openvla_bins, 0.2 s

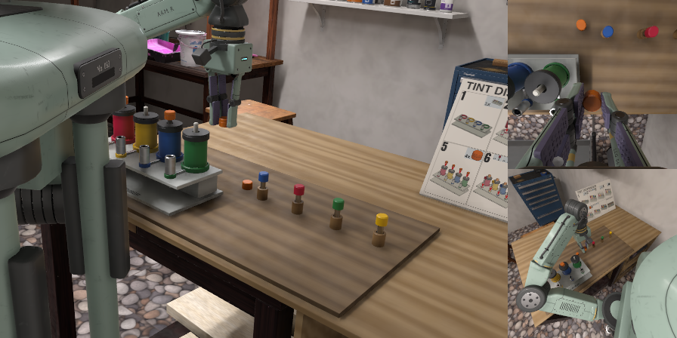R -57 -105 1058, -5 93 36, 77 27 -58, 22. Base. Camera 498, 6 -93 -36

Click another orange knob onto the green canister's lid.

103 107 143 128 128 128 27 128 128 128
